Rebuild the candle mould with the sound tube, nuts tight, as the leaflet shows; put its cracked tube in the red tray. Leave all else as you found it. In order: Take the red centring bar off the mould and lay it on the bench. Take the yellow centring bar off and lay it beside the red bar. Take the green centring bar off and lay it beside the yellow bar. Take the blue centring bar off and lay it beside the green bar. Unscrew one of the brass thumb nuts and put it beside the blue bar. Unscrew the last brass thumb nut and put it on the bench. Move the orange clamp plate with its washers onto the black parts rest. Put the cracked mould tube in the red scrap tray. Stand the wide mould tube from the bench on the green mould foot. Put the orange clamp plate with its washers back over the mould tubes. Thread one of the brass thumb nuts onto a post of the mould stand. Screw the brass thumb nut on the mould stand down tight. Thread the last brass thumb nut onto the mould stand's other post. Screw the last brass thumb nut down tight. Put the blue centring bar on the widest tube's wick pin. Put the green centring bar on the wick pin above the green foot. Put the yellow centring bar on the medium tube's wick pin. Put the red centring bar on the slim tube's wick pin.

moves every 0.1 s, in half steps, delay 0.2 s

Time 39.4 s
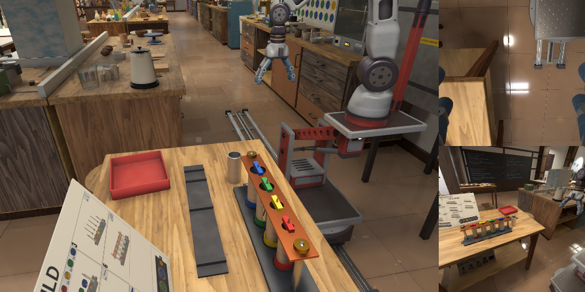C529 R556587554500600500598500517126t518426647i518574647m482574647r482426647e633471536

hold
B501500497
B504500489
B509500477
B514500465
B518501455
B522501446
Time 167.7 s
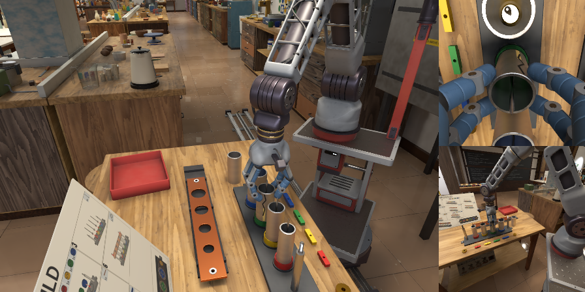C529 R526613398500600500401500483029t518478647i518523647m482523647r482477647e571489455

R500478500
R500466500
R500448500i500489496
R500432500
R500418500t500510496i500486495m500486495r500513496
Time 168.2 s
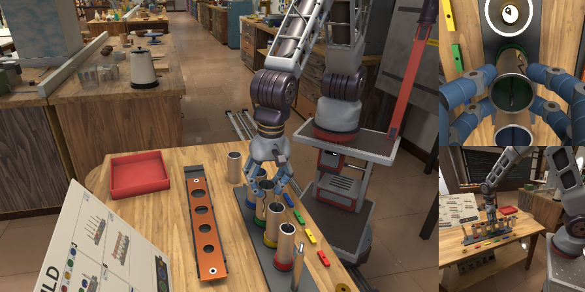C529 R526608398500600500401500483027t519479646i518522646m482522646r482478646e573487458

R500408500t500511496i500485495m500484495r500514495
R500406500t500512496i500484495r500515495
R500408500
R492428505
R478454512503504499500
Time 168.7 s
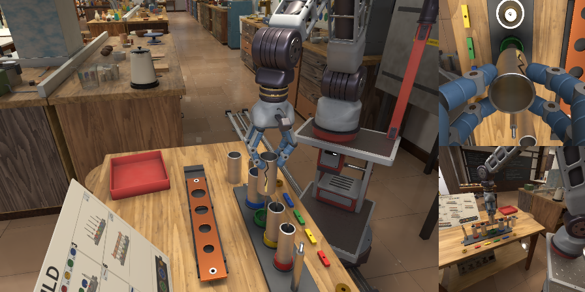C529 R526585398500600499401500483026t519479646i518521646m482521646r482478646e579481467

R457482523503508499500
R436498535500510500500
R417514547500514500500
R402526555500516500500
R396534558500518500500
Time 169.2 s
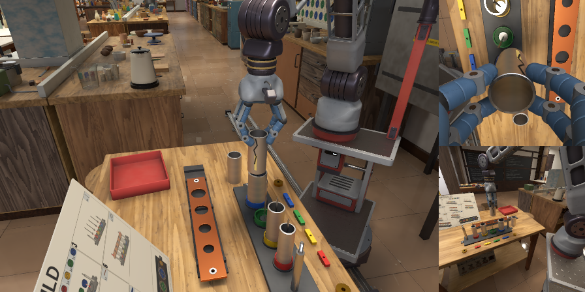C529 R517577403500600500401500488026t519479646i518521646m482521646r482478646e577480469

R395534560499520502500
R395536560502522501500
R395536560502522501500
R395538560499522502500
R397536561499522502500
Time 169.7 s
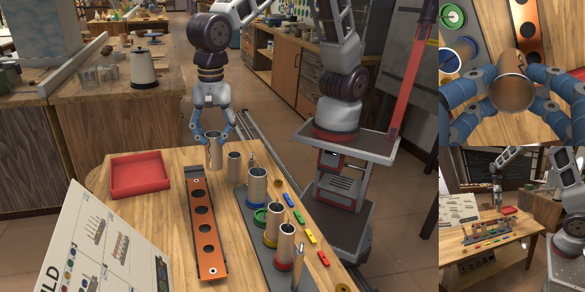C529 R487586421501600500400501508026t519479646i518521646m482521646r482478646e558489470

R395536560502522501500
R396538558502522501500
R396538558501520503500
R395538560499520502500
R395538560499520502500
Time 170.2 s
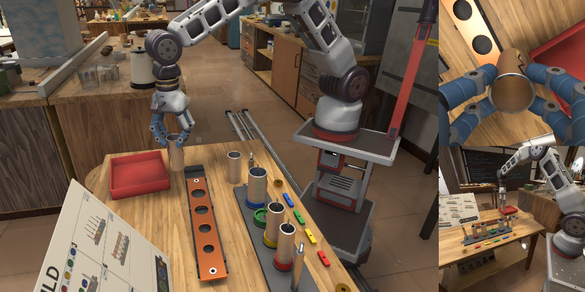C529 R462596436501600500404501526026t519479646i518521646m482521646r482478646e542499472

R396540558502518501500
R405538554502516501500
R417536547499514502500
R445538532499508502500
R475548513
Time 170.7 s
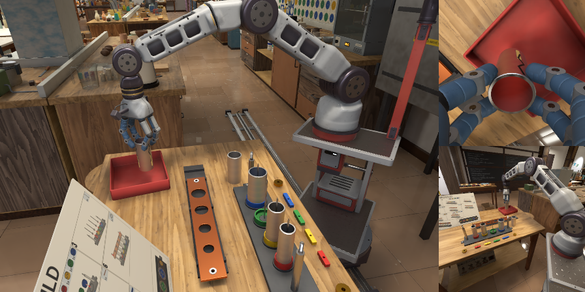C529 R434606452501600500410501543026t519479646i518521646m482521646r482478646e522519477

R497538501
R500518500t499511496i501484494m501484494r501515495
hold
hold
R501498498
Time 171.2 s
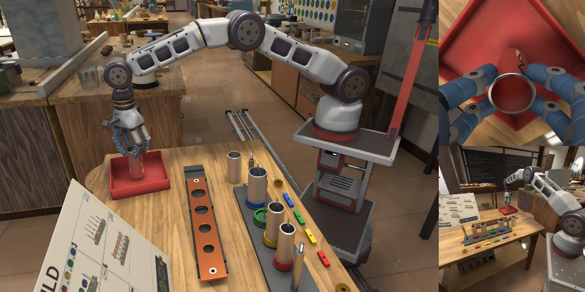C529 R427615456500600500411500546026t519479646i518521646m482521646r482478646e516529479

R501502498i501484494m501484494r501515495
R500506500i501484495m501484495r501515495
R500510500i501484495m501484495r501515495
R500512500i501484495m501484495r501515495
R500512500i501484494m501484494r501515495
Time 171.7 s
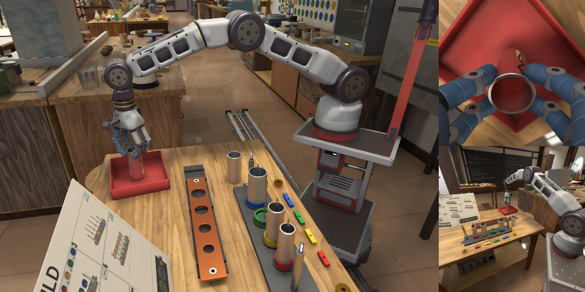C529 R427616456500600500411500546026t519479646i518521646m482521646r482478646e516529479

R500510500i501484494m501484494r501515495
R500510500i501484494m501484494r501515495
R500500500i501484495m501484495r501515495
R500498500i501485495m501485495r501515495
Ri501485495m501485495r501515495
Ri501484495m501484495r501515495
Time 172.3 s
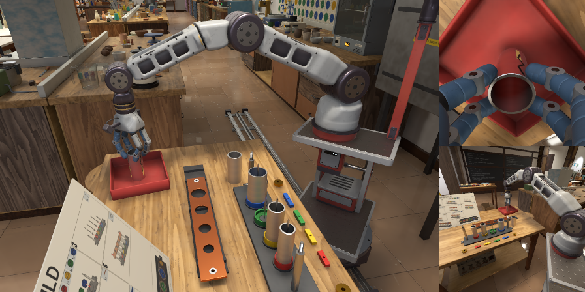C529 R427618456500600500411500546026t519479646i518521646m482521646r482478646e516529479

Ri501484495m501484495r501515495
Ri501484495m501484495r501515495
R500500500t500508498i501489497m501489497r501511497
R500502500t500502499i500497499m500497499r500503499
R500502500500502500500t500499500i500501500m500501500r500499500
hold
R500500500i500501500
Rt500499500m500501500r500499500
R500498500t500497500i500503500m500503500r500497500
R500494500t500492500i500508500m500508500r500492500
R500490500t500489500i500511500m500511500r500489500
R500482500t500490500i500510500m500510500r500490500
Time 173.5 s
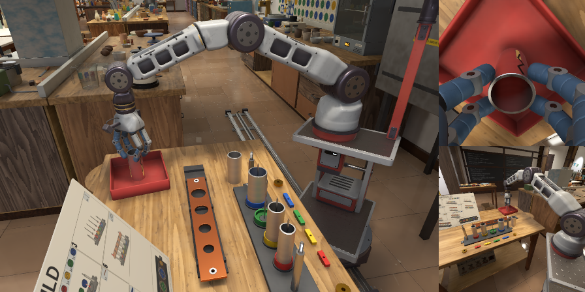C529 R427618456500600500411500547032t519476647i518524647m482524646r482475646e516529479

R503476499500498500500r500494500
R513468498500496500500
R530466497500492500500
R557470495500486500500
R580482496500484500500
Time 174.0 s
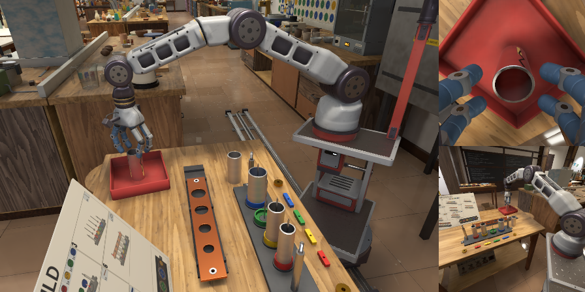C529 R428613456500600500411500545055t519464647i518535647m482536646r482464646e517526479

R598492495500480500500
R602500495500478500500
R603502493501476498500
R603502493501476498500
R603502493500476500500
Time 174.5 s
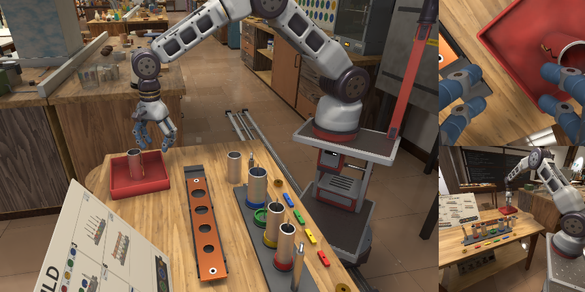C529 R450609454499600500405499530056t519464647i518536647m482536646r482464646e532505479

R603504493500476500500
R602504495499476497500
R603504493499476497500
R603504493501478498500
R601504492501478498500
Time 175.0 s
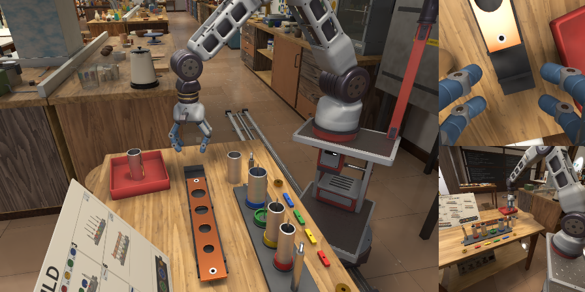C529 R477610452499600500400499508056t519464647i518536647m482536646r482464646e549491480

R593504494501480498500
R583506495500484500500
R561510496498488499500
R539510498499494497500
R517506499
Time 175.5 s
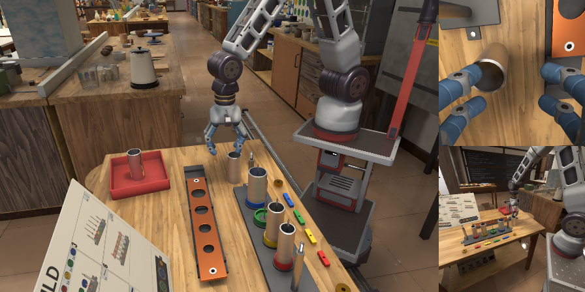C529 R503611450499600500401499489056t519464647i518536647m482536646r482464646e564482481

hold
R500500500500500500500
hold
R500502500t500502500i500498500m500498500r500502500
R499510502t500505500i500495500m500495500r500505500
R498518503
R498520503t500505500i500495500m500495500r500505500
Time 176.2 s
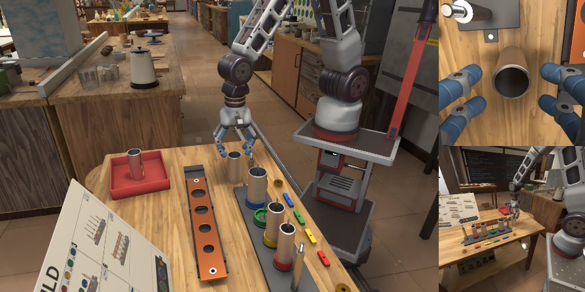C529 R508613450500600500401500486054t519465647i518535647m482535646r482465646e566481480

R500518500t500505500i500495500m500495500r500505500
R500516500t500505500i500495500m500495500
R500512500t500505500i500495500m500495500r500504500
R500510500t500505500i500495500m500495500r500504500
R500508500t500505500i500495500m500495500r500504500
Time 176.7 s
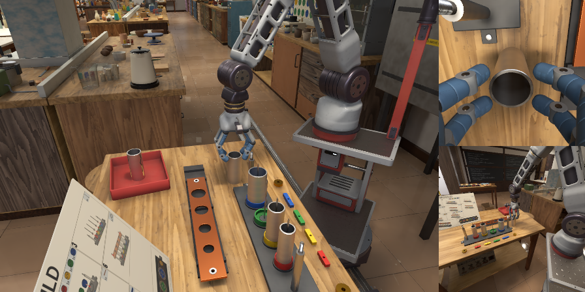C529 R508617450500600500401500486040t519472647i518528647m482528647r482471646e563483479

R500506500t500505500i500495500m500495500r500504500
R500504500t499500500i500495500m500495500r500504500
Rt500501500i500498500m500498500r500501500
Rt500506498i500493498m500493498r500507498
Rt500511496i500488495m500487495r500514495
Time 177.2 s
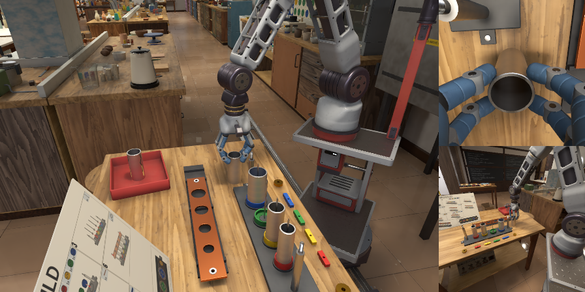C529 R508619450500600500401500486029t519477647i518522647m482523647r482476647e562483479

Rt500511496i500487495m500486495
R500500500r500513496
R500492500
R500482500
R500464500
R501448498500498500500
R503428495
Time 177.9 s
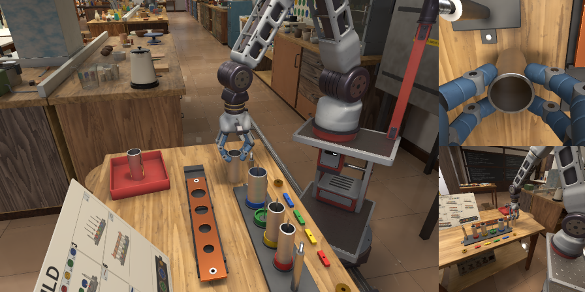C529 R508617450500600500401500486025t519479646i518520646m482521646r482477646e563483479

R503412488t499511497i500485495m500485495r500515496
R507404481
R510404473
R514410459
R518420445500498500500
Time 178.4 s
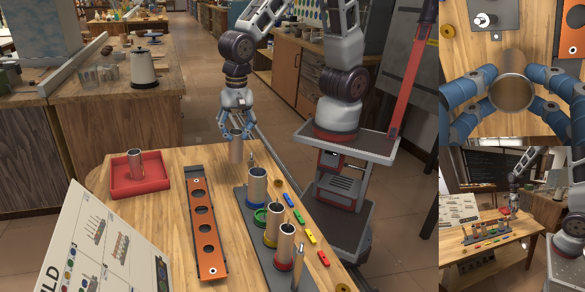C529 R510595447500600500401500485025t519479646i518520646m482521646r482478646e575477485

R524436430
R528450421
R530470410
R532486407
R534496403
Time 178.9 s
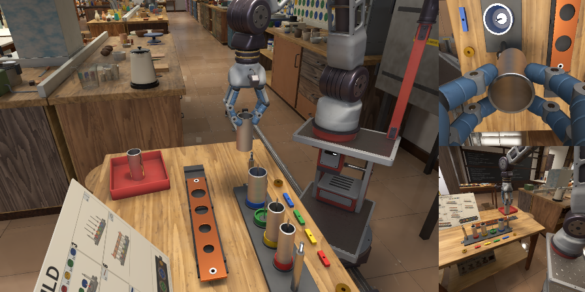C529 R515577429499600500401499484025t519479646i518520646m482521646r482478646e583475484

R533498405498498499500
R531502411
R526508424
R519512446
R511514467
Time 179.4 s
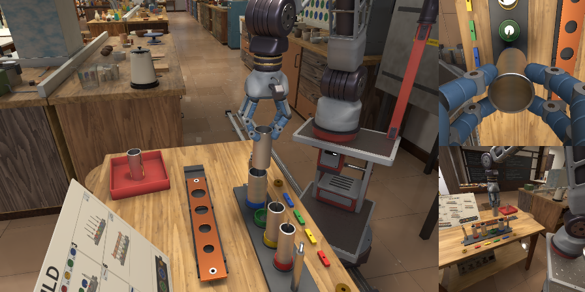C529 R524576404500600500401500483025t519479646i518520646m482521646r482478646e581478473

R505508484
hold
hold
hold
R500510500
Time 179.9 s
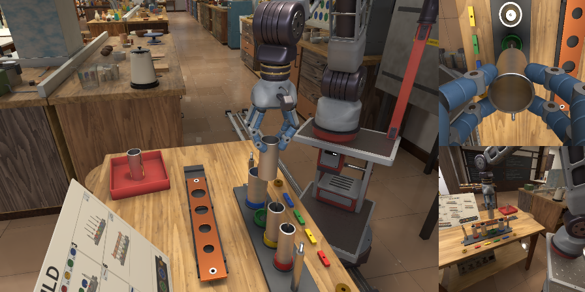C529 R526579398500600500401500483025t519479646i518520646m482521646r482478646e580480467

R502522501
R502542501
R500560500
R498578499
R500584500
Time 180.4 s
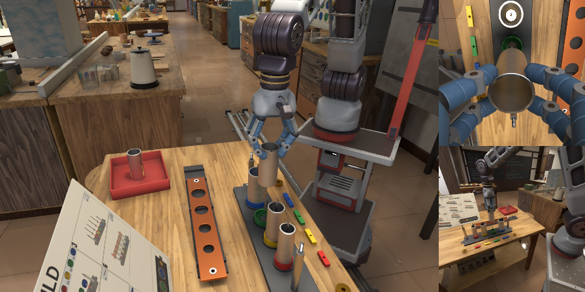C529 R526585398500600500401500483025t519479646i518520646m482521646r482478646e579481466

R502582501
R502572501
R500554500
R499536502
R500516500
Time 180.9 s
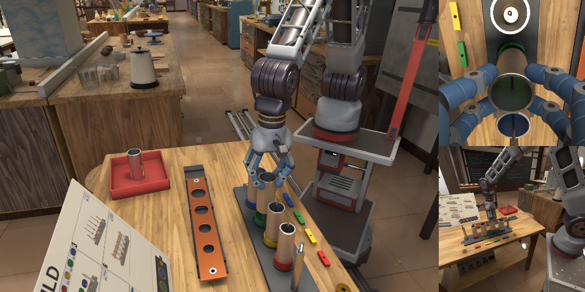C529 R526607398500600500401500483025t519479646i518520646m482521646r482478646e573487458

hold
R500500500
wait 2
R500502500
R500504500
R500508500
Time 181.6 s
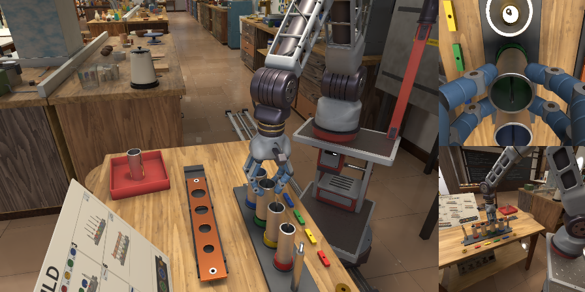C529 R526610398500600500401500483025t519479646i518520646m482521646r482478646e572488457

R500510500
R500512500
R500510500
R500510500
R500510500
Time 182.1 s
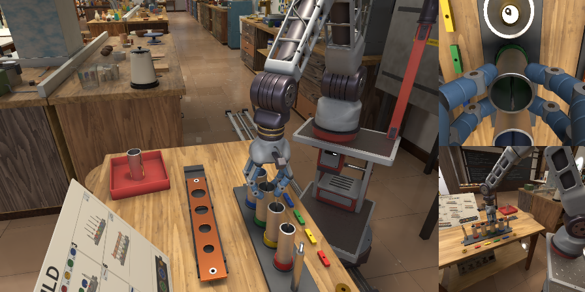C529 R526612398500600500401500483025t519479646i518520646m482521646r482478646e571489456

hold
R500500500
hold
R500500500
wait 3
Rt500509497i500489497m500488496r500512496
R500502500t500503499i500496499m500495499r500505499
Rt500499500i500500499m500501500r500499500
R500500500i500500499
Rt500499500i500500499r500499500
R500498500t500499500i500501500m500501500
R500494500t500497500i500502500m500502500r500498500
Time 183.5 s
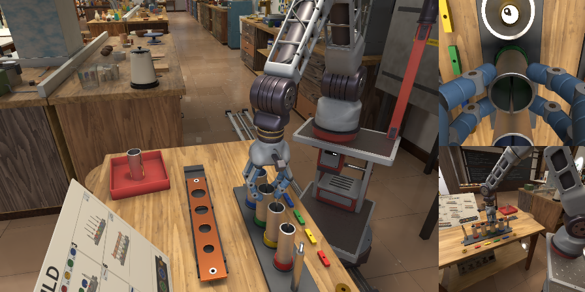C529 R526613398500600500401500483028t519478646i518522646m482523646r482476646e571489455

R500490500t499493500i500507501m500507500r500493500
R500484500t499489500i500511501m500511500r500488500
R500476500t499489500i500512500m500512500r500488500
R497460501t500490500i500511500m500511500r500489500
R490448501t500490500i500511500m500511500r500489500
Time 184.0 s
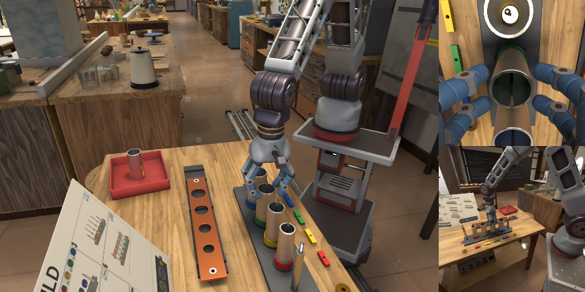C529 R526611398500600500401500483046t518468647i518531647m482531646r482468646e571488456

R476446501t500489500i500511500m500511500r500489500
R458454502t500489500i500512500m500512500r500488500
R438474501m500508500r500493500
R422496504m500504500r500497500
R411516503
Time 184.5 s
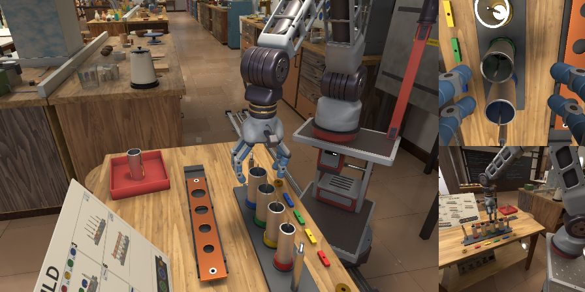C529 R519598399500600499401500483080t518452647i518547647m482548647r482451647e572486460

R408532504
R412548502
R421560503
R432572503
R444584503
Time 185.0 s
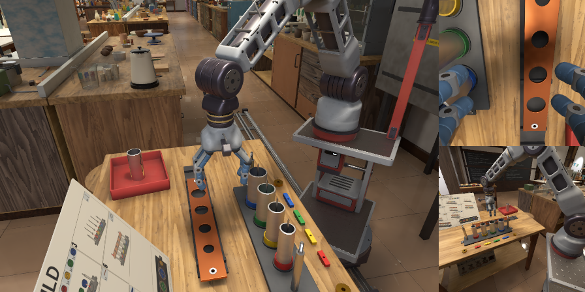C529 R496606400500600500401500483085t518450647i518550647m482550647r482449647e558495456

R464586501
R478582501
R490562501
R496544500
R500520500
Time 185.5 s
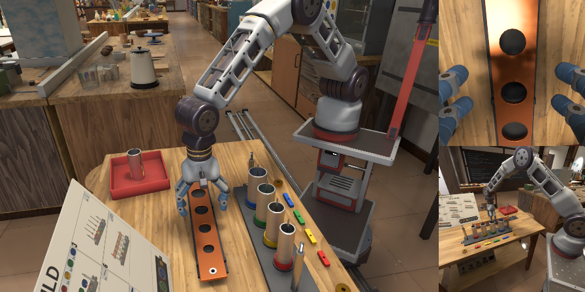C529 R485627400500600500401500483085t518450647i518550647m482550647r482449647e545509450

R500506500
R500500500
hold
Rt500504500i500498500m500498500r500502500
R500510500t500507500i500495500m500495500r500505500
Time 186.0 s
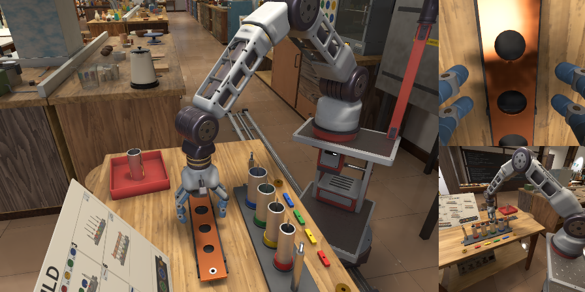C529 R485632400500600500401500483085t518450647i518550647m482550647r482449647e543512449

R500518500t500510500i500492500m500491500r500509500
R500522500t500509500i500490500m500490500r500511500
R500518500t500506500i500489500m500489500r500511500
R500516500t500505500i500488500m500489500r500511500
R500510500t500507500i500488500m500488500r500512500
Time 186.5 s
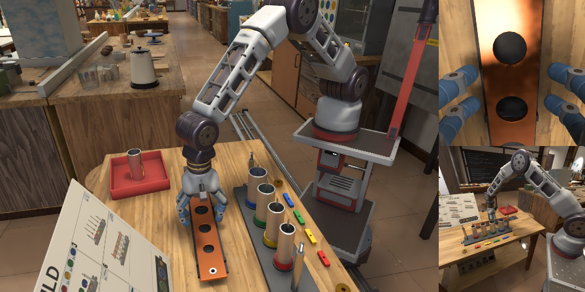C529 R485635400500600500401500483065t518461647i518541647m482541647r482459647e542513448

R500506500t500510500i500494500m500495500r500499500
R500506500t500503499i500495499m500495499r500506499
Rt500510497i500485496m500485496r500517496
Rt500517495i500475493m500475493r500527493
Rt500518496i500474493m500474493r500528493
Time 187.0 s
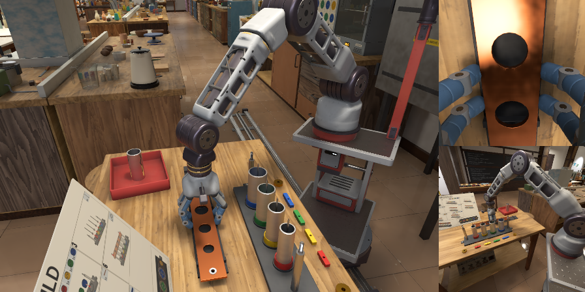C529 R485637400500600500401500483054t518464647i518534647m482534647r482464647e542514448

Ri500475493
Rr500527493
hold
R500502500
R500500500
R500496500
R500488500
R500478500
R500468500
R498462499
R500464500
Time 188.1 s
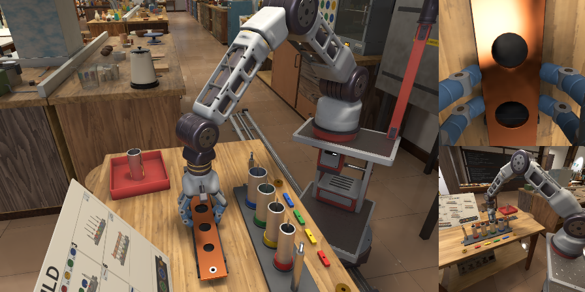C529 R485635400500600500401500483052t518465646i518533646m482533646r482465646e542513448

R500474500
R500486500
hold
hold
R503480499
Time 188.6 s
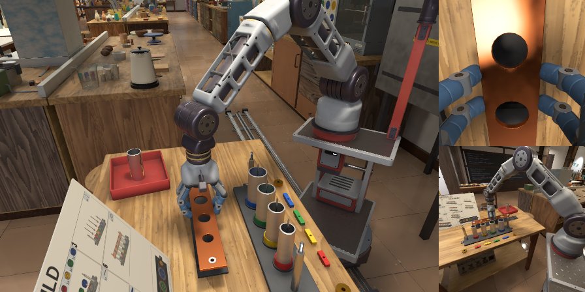C529 R484628400500600500401500483052t518465646i518533646m482533646r482465646e544510450

R508460498
R522438495
R539430491
R558426486500502500500
R571432485
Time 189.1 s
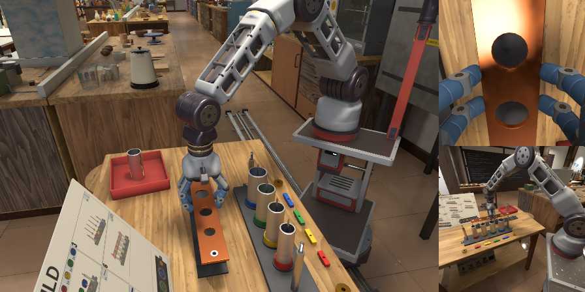C529 R487621400500600500401500483052t518465646i518533646m482533646r482465646e548506451

R584440482
R593448480
R595456479
R593462480498502499500
R584478482
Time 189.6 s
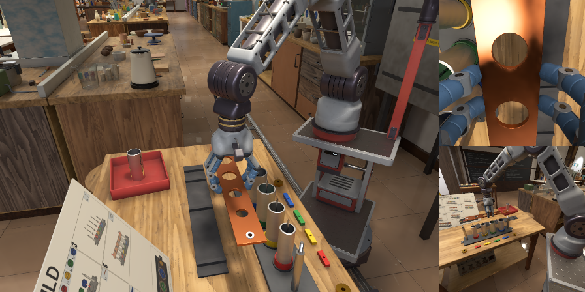C529 R506604395499600500401499484052t518465646i518533646m482533646r482465646e563493455

R568494486
R541514490
R522522495
R508516498
R503504499
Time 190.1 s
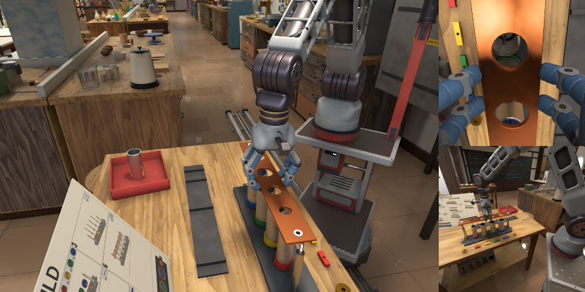C529 R526601390499600499401499485052t518465646i518533646m482533646r482465646e574487456

hold
hold
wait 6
R500500500500496500500
R499502502
R499506502
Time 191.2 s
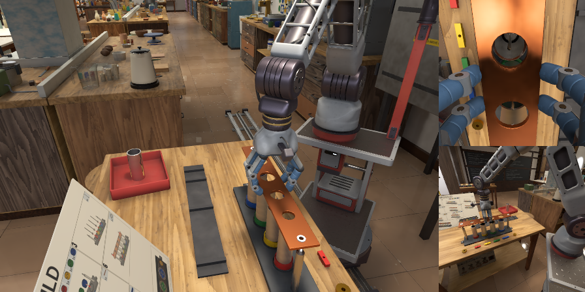C529 R527602390500600499401500485052t518465646i518533646m482533646r482465646e574488455

R500508500
R500510500
R500508500
R500508500
R500508500
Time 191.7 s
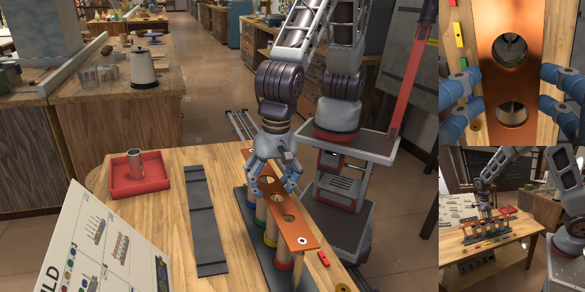C529 R527604390500600499401500483052t518465646i518533646m482533646r482465646e573488455

R500510500
R500510500
R500508500
R500508500
R500508500
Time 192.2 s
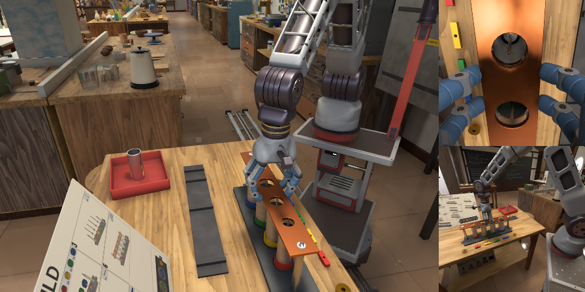C529 R527607390500600499401500483052t518465646i518533646m482533646r482465646e572489453

R500510500
R500508500
R500498500
hold
hold
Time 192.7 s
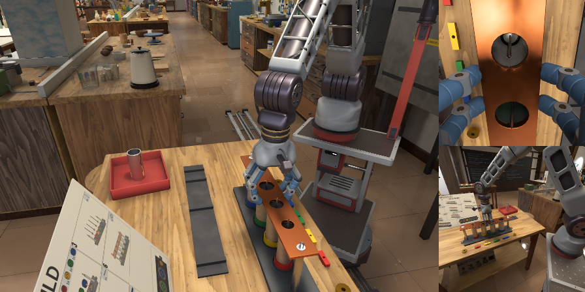C529 R527609390500600499401500483052t518465646i518533646m482533646r482465646e572490453

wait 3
R498502499
hold
R498502499
R501502498
hold
R503502499
R504502500
R503502502
R501500503
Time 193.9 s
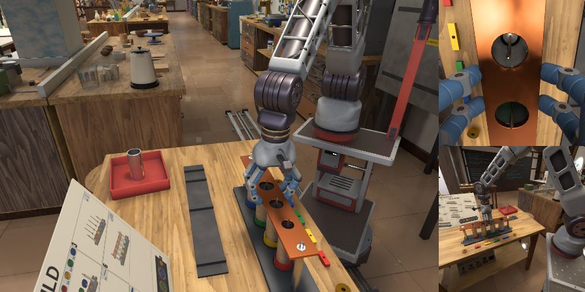C529 R527609390500600499401500483052t518465646i518533646m482533646r482465646e572490453

R498498503
hold
R497498501
R496498500
R497498498
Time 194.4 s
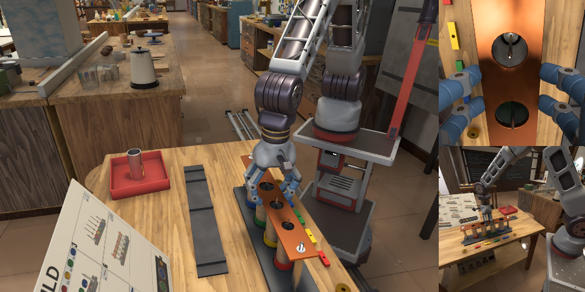C529 R527610391500600499401500483052t518465646i518533646m482533646r482465646e572490453

R501500498
R501502498
hold
hold
R500498500
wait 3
R500500500t500511498i500485497m500484497r500517497
Rt500502500i500497500m500497500r500503500
Rt500499500i500501500m500501500r500499500
hold
Rt500499500
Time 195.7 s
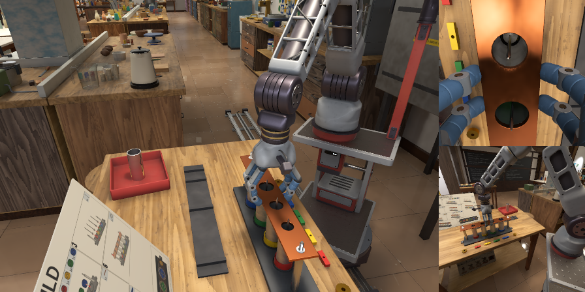C529 R527610390500600499401500483054t518464646i518534647m482534647r482464647e572490452

Ri500501500m500501500r500499500
Rt500496500i500504500m500504500r500496500
Rt500495500i500506500m500506500r500495500
Rt500497500r500497500
Rm500502500
Rt500501500i500501500
R500498500
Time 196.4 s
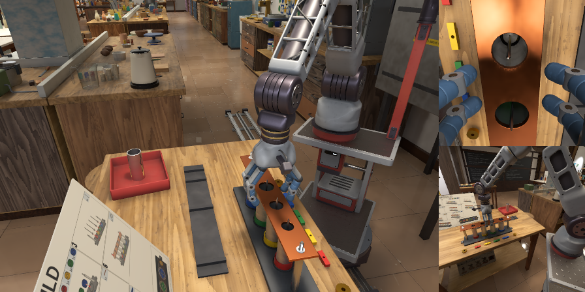C529 R527610390500600499401500483066t518459646i518541646m482541646r482459646e572490452

R500492500
R500482500
R500472500
R501462498
R502462501
R500478500
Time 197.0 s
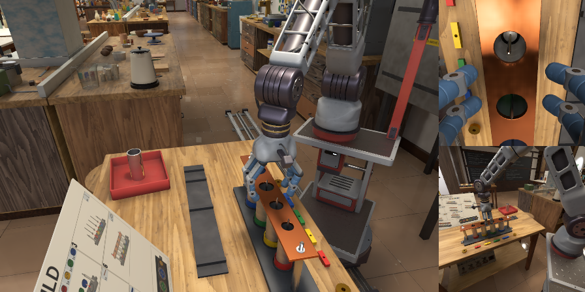C529 R527605390500600499401500483066t518459646i518541646m482541646r482459646e573489454

hold
hold
hold
R509490489500484500500t500503500i500497500m500497500r500503500
R519482477500464500500t500506500i500494500m500494500r500506500
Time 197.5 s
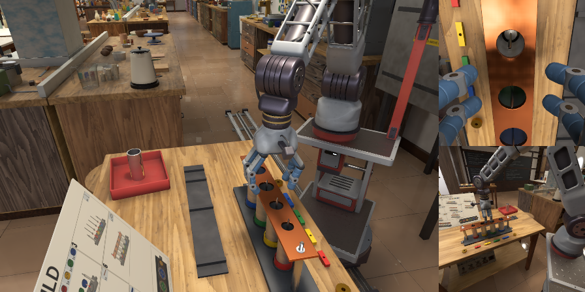C529 R527601390500600499401500483066t518459646i518541646m482541646r482459646e574487456

R536484454500438500500t500509500i500490500m500491500r500509500
R548494438500416500500t500511500i500489500m500489500r500511500
R556502429500402500500t500511500i500488500m500488500r500512500
R556506429500396500500t500511500i500488500m500488500r500512500
R555512430501392498500t500503499i500496499m500496499r500504499
